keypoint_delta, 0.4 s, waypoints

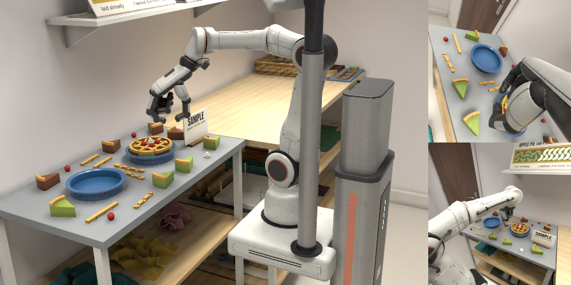R -164 526 1592, 3 100 1, -98 3 -18, 14, tips 24 41 155, 24 91 157, 9 62 106, -14 57 93, -30 55 85. Base. Camera 1564, -1 35 94, 100 4 0

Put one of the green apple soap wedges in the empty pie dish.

R487530464495500503509500494t500504498i501494498m500500496r500501497l500501497 B500500500
